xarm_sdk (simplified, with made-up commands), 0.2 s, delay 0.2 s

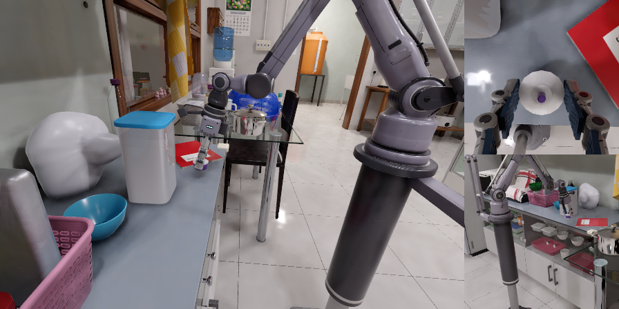R 487 -100 54, 24 1 -97, 1 -100 0, 47. Camera 378 515 342, 2 -92 -39, -100 -5 6
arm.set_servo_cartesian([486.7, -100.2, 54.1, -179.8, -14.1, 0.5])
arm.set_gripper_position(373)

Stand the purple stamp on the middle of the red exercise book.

arm.set_servo_cartesian([519.2, -181.5, 53.1, -180.0, -14.2, 0.5])
arm.set_gripper_position(336)
